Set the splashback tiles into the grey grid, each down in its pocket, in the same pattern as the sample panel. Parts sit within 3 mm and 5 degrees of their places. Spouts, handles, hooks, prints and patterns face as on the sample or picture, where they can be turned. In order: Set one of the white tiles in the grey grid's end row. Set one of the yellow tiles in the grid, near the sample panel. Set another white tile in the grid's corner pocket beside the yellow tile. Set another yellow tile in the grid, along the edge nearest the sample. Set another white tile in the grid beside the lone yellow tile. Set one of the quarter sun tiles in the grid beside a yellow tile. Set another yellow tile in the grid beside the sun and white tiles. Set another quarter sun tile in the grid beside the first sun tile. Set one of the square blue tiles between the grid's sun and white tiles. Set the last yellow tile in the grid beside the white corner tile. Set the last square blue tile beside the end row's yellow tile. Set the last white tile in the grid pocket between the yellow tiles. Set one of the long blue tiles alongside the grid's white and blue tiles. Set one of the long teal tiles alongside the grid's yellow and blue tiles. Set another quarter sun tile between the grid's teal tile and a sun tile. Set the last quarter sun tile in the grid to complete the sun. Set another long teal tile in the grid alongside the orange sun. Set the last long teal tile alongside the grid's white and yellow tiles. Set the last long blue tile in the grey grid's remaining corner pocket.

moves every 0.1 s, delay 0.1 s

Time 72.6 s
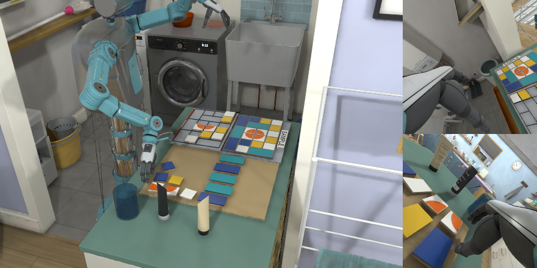C531 R443749591496598480480480404063t515507624i521586625m504586626e393664612 L520639755500600500400500505096t515512623i521394624m504394625e468634809

hold
R500506501
R500511501
R500510501
R501505500
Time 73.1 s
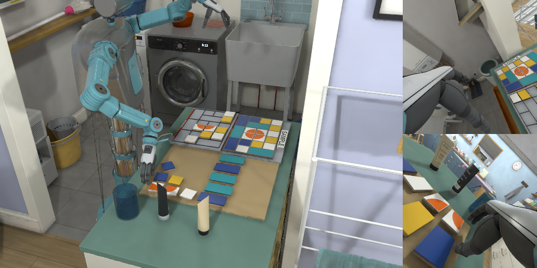C531 R443751591496598480480480404063t515507624i521586625m504586626e394665612 L520638755500600500400500505096t515512623i521394624m504394625e468634809

R503502500
R505501500
R506500501
R506499501
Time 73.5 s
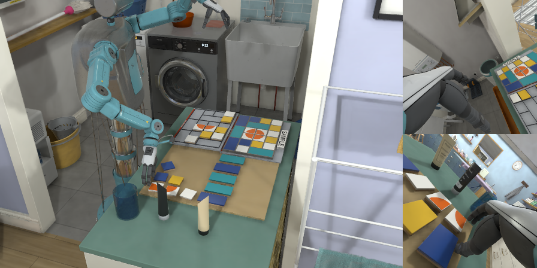C531 R444753591496598480480480404063t515507624i521586625m504586626e395667612 L520638755500600500400500505096t515512623i521394624m504394625e468634809

R505500500
R504500500
R503499501
R501497501
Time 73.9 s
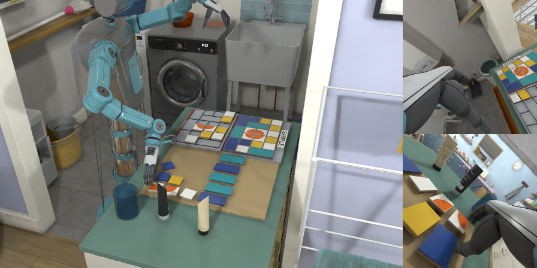C531 R446753591496598480480480404063t515507624i521586625m504586626e396668613 L520639755500600500400500505096t515512623i521394624m504394625e468634809

R500494500
R500491499
R500491500
R500494500
